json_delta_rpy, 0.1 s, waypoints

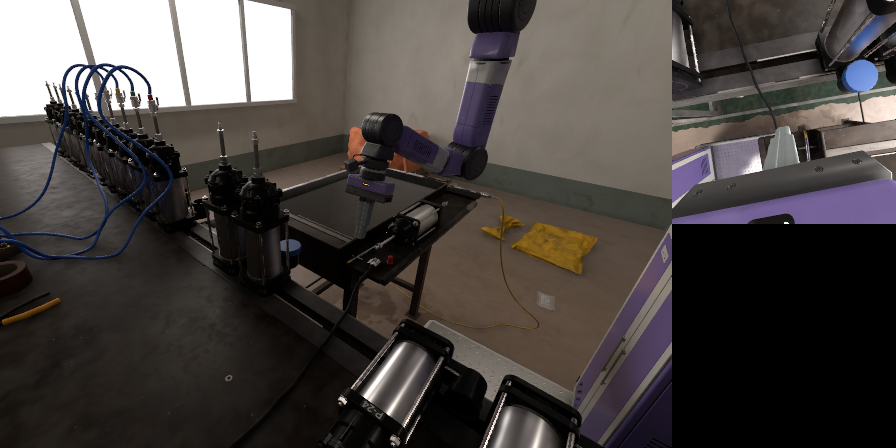R 422 360 146, -1 22 -97, 100 6 0, 0. Camera 32 948 527, 56 -70 -45, -77 -64 4

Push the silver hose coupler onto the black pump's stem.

{"arm": {"position": {"x": -4.4, "y": -9.9, "z": -9.7}, "grip": 0.13}}
